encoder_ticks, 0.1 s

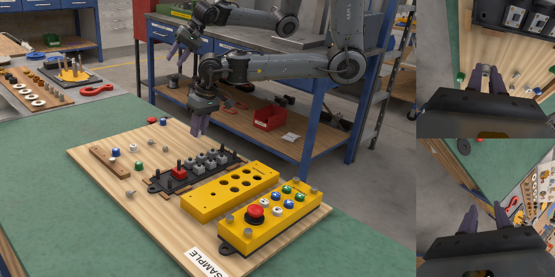R joints 1 15 -21 109 -27 -69 121, 489 -117 184, 52 15 -84, 77 35 53, 38. L joints -19 0 -4 107 8 -80 -46, 349 228 64, 14 -1 -99, 66 75 9, 20. Torso joints 652. Base. Camera 239 1216 565, 7 -88 -47, -99 -10 5
2058,2219,1805,3286,1745,1260,3423,38,1833,2048,2002,3266,2137,1140,1526,20,652,0,0,2048

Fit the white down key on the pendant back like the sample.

2059,2218,1807,3287,1743,1258,3423,38,1776,1947,2099,3309,2159,1287,1538,0,651,0,0,2048
